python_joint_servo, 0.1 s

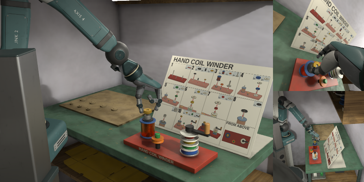R joints 65 0 138 5 0, 248 -368 124, 0 0 -100, 42 -91 -1, 26, tips 14 16 125, 16 71 125, 6 43 74. Torso joints 608. Base. Camera -767 -462 495, 95 13 -29, 13 -99 -4
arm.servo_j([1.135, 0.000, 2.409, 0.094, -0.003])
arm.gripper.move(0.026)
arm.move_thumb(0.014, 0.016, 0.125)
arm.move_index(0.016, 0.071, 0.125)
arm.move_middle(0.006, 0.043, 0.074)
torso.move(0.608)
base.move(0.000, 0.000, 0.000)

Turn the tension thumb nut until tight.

arm.servo_j([1.121, 0.040, 2.361, 0.101, 0.002])
arm.gripper.move(0.023)
arm.move_thumb(0.015, 0.020, 0.124)
arm.move_index(0.015, 0.074, 0.125)
arm.move_middle(0.006, 0.043, 0.075)
